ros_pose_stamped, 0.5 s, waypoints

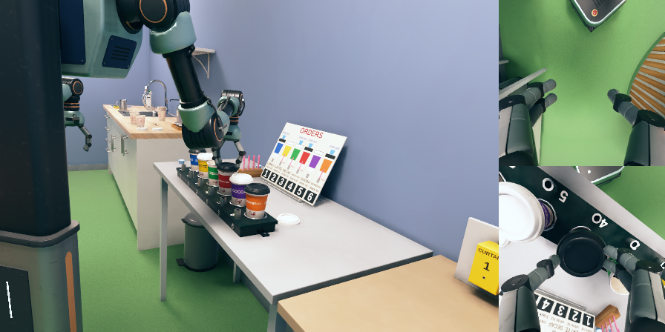R 490 -308 161, 0 0 -100, 29 96 0, 65, tips 0 -41 145, 12 40 147, -12 40 147. L 443 311 162, 0 1 -100, -74 67 1, 76, tips 0 48 145, 12 -46 147, -12 -46 146. Base. Camera -693 -595 459, 96 16 -24, 19 -98 7
right_pose: {position: {x: 0.4899, y: -0.3080, z: 0.1610}, orientation: {x: -0.145, y: -0.989, z: -0.002, w: 0.000}}
right_gripper: {position: 0.0646}
right_thumb: {thumb_x: 0.0000, thumb_y: -0.0413, thumb_z: 0.1454}
right_index: {index_x: 0.0115, index_y: 0.0402, index_z: 0.1467}
right_middle: {middle_x: -0.0115, middle_y: 0.0405, middle_z: 0.1466}
left_pose: {position: {x: 0.4431, y: 0.3106, z: 0.1617}, orientation: {x: -0.407, y: 0.913, z: 0.003, w: 0.001}}
left_gripper: {position: 0.0764}
left_thumb: {thumb_x: 0.0000, thumb_y: 0.0477, thumb_z: 0.1454}
left_index: {index_x: 0.0115, index_y: -0.0456, index_z: 0.1466}
left_middle: {middle_x: -0.0115, middle_y: -0.0459, middle_z: 0.1465}
base: {forward: 0.0000, left: 0.0000, turn_left: 0.000}

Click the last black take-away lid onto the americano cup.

right_pose: {position: {x: 0.4899, y: -0.3083, z: 0.1480}, orientation: {x: -0.145, y: -0.989, z: 0.002, w: 0.001}}
right_gripper: {position: 0.0487}
right_thumb: {thumb_x: 0.0000, thumb_y: -0.0330, thumb_z: 0.1446}
right_index: {index_x: 0.0115, index_y: 0.0340, index_z: 0.1459}
right_middle: {middle_x: -0.0115, middle_y: 0.0326, middle_z: 0.1456}
left_pose: {position: {x: 0.4434, y: 0.3106, z: 0.1617}, orientation: {x: -0.407, y: 0.913, z: 0.003, w: 0.000}}
left_gripper: {position: 0.0765}
left_thumb: {thumb_x: 0.0000, thumb_y: 0.0480, thumb_z: 0.1454}
left_index: {index_x: 0.0115, index_y: -0.0451, index_z: 0.1466}
left_middle: {middle_x: -0.0115, middle_y: -0.0466, middle_z: 0.1464}
base: {forward: 0.0000, left: -0.0001, turn_left: 0.000}
